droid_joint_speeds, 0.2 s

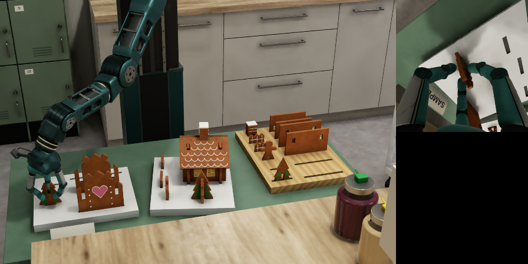R joints 50 36 51 -16 -52 -161, 408 -438 72, -9 -1 -100, -43 90 3, 26, tips 0 -21 153, 18 11 153, -18 11 152. Torso joints 811. Base. Camera 1893 -441 1030, -84 26 -47, 30 95 -1

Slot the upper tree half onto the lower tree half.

[0.00, -0.06, 0.57, 0.09, -0.50, -0.16, 0.82, 0.000, 0.000, 0.000, 0.000, 0.000, 0.000, 0.000, 0.000, 0.000, 0.000, 0.000, 0.000, 0.00]
